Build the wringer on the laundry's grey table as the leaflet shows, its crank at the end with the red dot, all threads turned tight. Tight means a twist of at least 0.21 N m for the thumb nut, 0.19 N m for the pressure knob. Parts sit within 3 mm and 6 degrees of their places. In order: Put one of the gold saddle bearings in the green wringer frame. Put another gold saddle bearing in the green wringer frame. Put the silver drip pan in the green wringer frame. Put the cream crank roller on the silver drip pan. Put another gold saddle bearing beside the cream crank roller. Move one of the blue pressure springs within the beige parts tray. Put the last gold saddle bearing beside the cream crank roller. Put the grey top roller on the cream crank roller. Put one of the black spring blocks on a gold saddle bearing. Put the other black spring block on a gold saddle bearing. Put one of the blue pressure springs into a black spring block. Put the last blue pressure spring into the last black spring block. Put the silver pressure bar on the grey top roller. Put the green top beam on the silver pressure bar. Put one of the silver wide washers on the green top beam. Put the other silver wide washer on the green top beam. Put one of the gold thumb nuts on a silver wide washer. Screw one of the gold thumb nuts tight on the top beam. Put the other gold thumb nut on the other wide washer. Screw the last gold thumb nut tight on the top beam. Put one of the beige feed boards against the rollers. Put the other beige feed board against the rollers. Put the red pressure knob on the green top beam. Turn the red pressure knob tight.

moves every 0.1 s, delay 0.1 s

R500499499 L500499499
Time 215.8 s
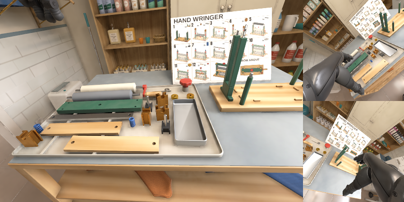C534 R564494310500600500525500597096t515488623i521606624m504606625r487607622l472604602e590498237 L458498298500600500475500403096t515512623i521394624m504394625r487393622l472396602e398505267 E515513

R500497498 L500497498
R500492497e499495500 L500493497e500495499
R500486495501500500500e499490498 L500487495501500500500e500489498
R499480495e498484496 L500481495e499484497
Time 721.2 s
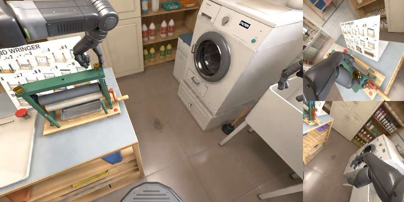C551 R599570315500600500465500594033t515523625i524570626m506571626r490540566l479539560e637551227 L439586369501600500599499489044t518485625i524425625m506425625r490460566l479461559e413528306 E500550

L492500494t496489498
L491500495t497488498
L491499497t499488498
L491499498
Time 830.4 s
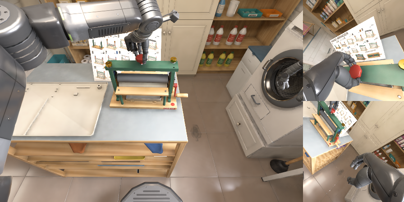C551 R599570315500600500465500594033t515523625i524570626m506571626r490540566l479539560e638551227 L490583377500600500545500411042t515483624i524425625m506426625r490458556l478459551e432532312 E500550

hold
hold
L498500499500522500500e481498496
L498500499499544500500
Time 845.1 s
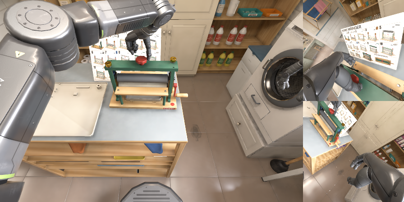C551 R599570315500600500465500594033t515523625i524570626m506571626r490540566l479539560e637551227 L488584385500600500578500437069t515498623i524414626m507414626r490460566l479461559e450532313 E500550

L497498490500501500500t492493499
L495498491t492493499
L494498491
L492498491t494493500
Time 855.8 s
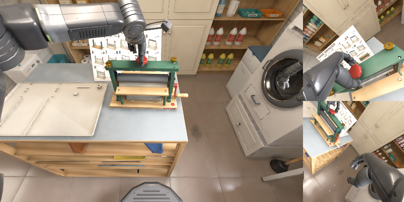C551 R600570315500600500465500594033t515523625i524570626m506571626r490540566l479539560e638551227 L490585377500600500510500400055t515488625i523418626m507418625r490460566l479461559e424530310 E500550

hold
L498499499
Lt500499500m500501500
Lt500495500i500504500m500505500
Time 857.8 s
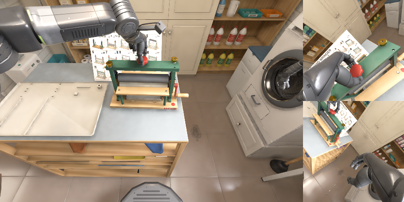C551 R600569315500600500465500594033t515523625i524570626m506571626r490540566l479539560e638551227 L490585377500600500482500402041t525482624i522425625m505428625r491460558l479460553e419532309 E500550

Lt495483497i500510498m501506498
Lt498496500i500502500m500502500r501501501l500501501
Lt500501500i500499500m500499500
Lt500501500i500499500m500499500
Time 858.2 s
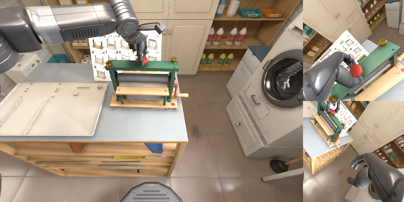C551 R600569315500600500465500594033t515523625i524570626m506571626r490540566l479539560e638551227 L490585377500600500482500402042t525483625i523424626m504427625r490460558l479460552e419532309 E500550

Lt500502500i500498500m501498500
Lt501502500i500498500m501499500
Lt498506500i500493500m501492500r500500502l500500502
Lt494505500i500495500m501491500r499500503l500500503
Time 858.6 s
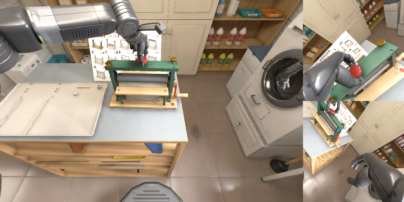C551 R600570315500600500466500594033t515523625i524570626m506571626r490540566l479539560e638551227 L490585377500600500480500402048t525486625i523422626m505424625r491460559l479460553e418532309 E500550

Lt492503500i501496500l500500503
Lt493501500m501498500r499500502l500500503
Lr500500502l500500503
Lt498500500r500500502l500500502
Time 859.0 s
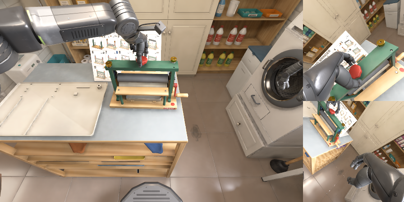C551 R600569315500600500465500594033t515523625i524570626m506571626r490540566l479539560e638551227 L490585377500600500480500402058t517490625i524417626m506416625r490460562l478460557e418532309 E500550

Lt499500500r500500502l500500502
Lr500500502l501500501
Lr500500502
Ll501500501
L497488498r500499501
L495473496
L483468488500501500500
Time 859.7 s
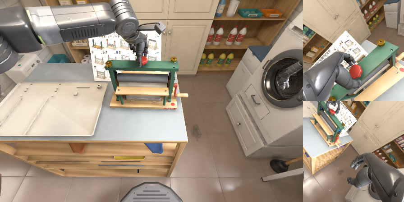C551 R600570315500600500465500594033t515523625i524570626m506571626r490540566l479539560e638551227 L490584377500600500481500402058t516490625i524417626m506417625r490460566l479461560e418531309 E500550

L467478476500503500500
L453488468500503500500
L450492466500503500500e449498470
L450494466500503500500e452500467
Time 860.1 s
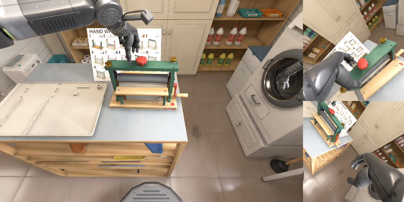C551 R599570315500600500465500594033t515523625i524570626m506571626r490540566l479539560e637551227 L479575369500600501478501403058t516490625i524417626m506417625r490460566l479460560e406528302 E500550

L452495466499504500500e454502464
L452495466499504500500
L452494466499503500500
L451495465499503500500
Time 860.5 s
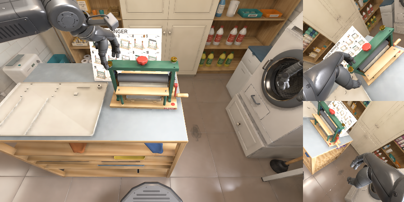C551 R600570315500600500465500594033t515523625i524570626m506571626r490540566l479539560e638551227 L461573356500600501473501404058t516490625i524417626m506417625r490460566l479460560e388529289 E500550

L451495466499503500500
L450495466499503500500
L451494467500503500500
L456495469500503500500
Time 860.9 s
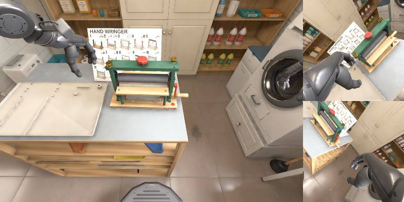C551 R600569315500600500465500594033t515523625i524570626m506571626r490540566l479539560e638551227 L440571341500600501469501405058t516490625i524417626m506417625r490460566l479460560e371537266 E500550

L462495474499503500500
L474497483
L488499493
hold
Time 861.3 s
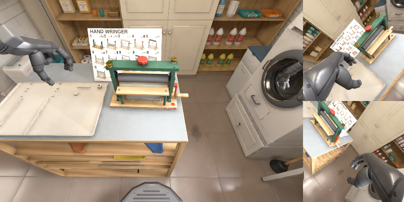C551 R600569315500600500465500594033t515523625i524570626m506571626r490540566l479539560e638551228 L427569332501600501466501406058t516490625i524417626m506417625r490460566l479460560e366542255 E500550

hold
hold
hold
hold
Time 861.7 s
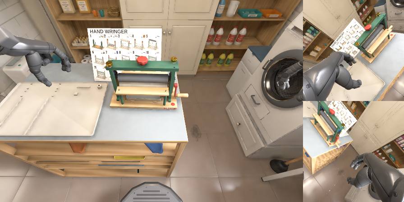C551 R600569315500600500465500594033t515523625i524570626m506571626r490540566l479539560e638551227 L427569332500600500466500406058t516490625i524417626m506417625r490460566l479460560e366542255 E500550

L500500501
L500500502
hold
hold
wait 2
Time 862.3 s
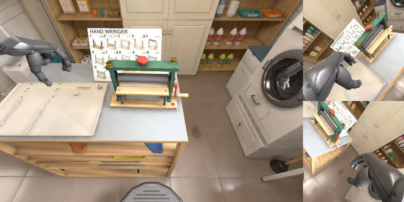C551 R600569315500600500465500594033t515523625i524570626m506571626r490540566l479539560e638551227 L427569333500600500466500406058t516490625i524417626m506417625r490460566l479460560e366542255 E500550

hold
hold
hold
hold
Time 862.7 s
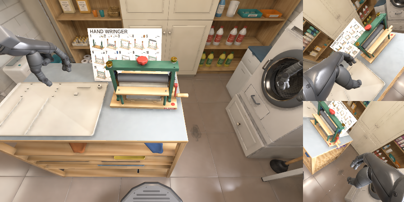C551 R600569315500600500465500594033t515523625i524570626m506571626r490540566l479539560e638551227 L427569333500600500466500406058t516490625i524417626m506417625r490460566l479460560e366542255 E500550

hold
hold
hold
hold
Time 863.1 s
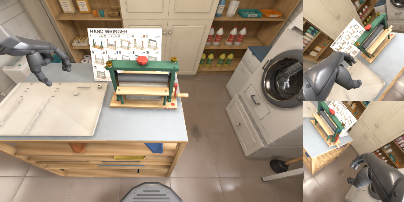C551 R600569315500600500465500594033t515523625i524570626m506571626r490540566l479539560e638551227 L427569333500600500466500406058t516490625i524417626m506417625r490460566l479460560e366542255 E500550

done
